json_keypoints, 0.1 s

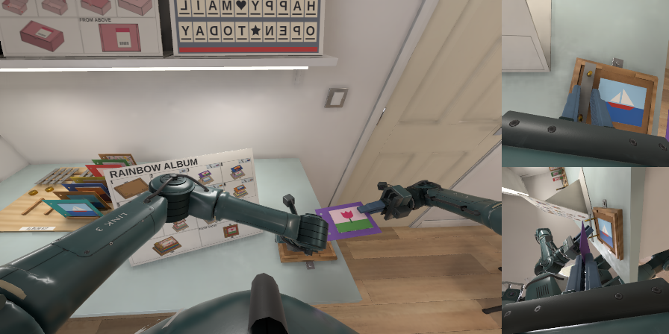R 460 -322 119, -21 95 -22, 3 -22 -97, 4. L 408 -92 52, 49 7 -87, 12 -99 -1, 18. Base. Head 4 39. Camera 114 6 557, 78 5 -63, 7 -100 0
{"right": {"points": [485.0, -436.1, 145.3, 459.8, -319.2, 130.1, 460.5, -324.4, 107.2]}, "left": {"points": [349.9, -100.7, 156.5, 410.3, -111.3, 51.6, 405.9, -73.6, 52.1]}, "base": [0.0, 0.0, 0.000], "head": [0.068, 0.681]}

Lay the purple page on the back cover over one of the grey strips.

{"right": {"points": [485.1, -436.2, 145.1, 460.0, -319.7, 128.3, 460.6, -324.1, 108.8]}, "left": {"points": [349.6, -100.7, 141.5, 409.5, -106.8, 36.7, 406.2, -78.5, 37.1]}, "base": [0.0, 0.2, 0.000], "head": [0.068, 0.678]}
